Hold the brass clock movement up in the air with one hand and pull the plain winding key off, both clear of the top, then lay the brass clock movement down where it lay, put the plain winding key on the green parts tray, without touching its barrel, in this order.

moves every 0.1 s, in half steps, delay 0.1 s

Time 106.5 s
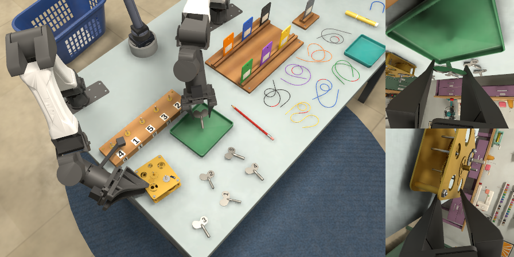C558 R454714339587536465544412519030 L495712391507583445599499512044

R469464478496498500500 L494550506503502499508
R468448484494502499500 L495544509
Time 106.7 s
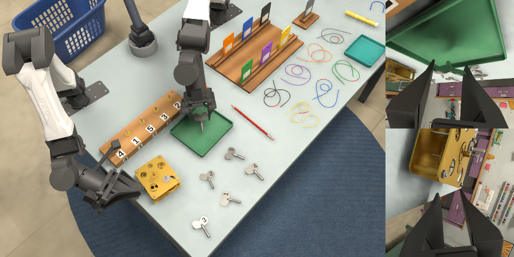C558 R451712337586536465544412519030 L495715392507583445599499512044

R468434488494504499516 L497538510
R469422489494508499500 L497532510501502498500
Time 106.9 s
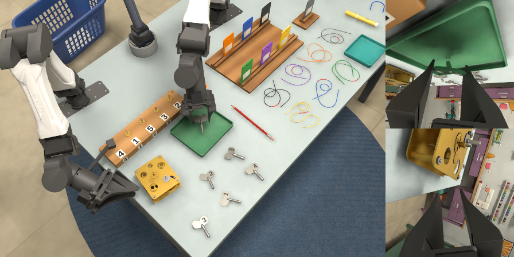C558 R448708337586536464545412519043 L495718392507583445599499512044

R470418492497512498532 L495528509
R472424496497512498500 L496528511500500500500
